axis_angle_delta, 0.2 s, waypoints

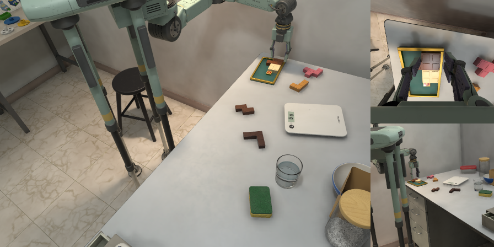R 732 -142 51, 0 0 -100, 64 -76 0, 55. Base. Camera -55 -1129 872, 18 68 -71, 92 -37 -12

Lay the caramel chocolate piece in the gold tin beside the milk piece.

position: -0.3 -3.4 1.6; rotation: 0.02 -0.01 1.00 11.5; gripper: 8.9
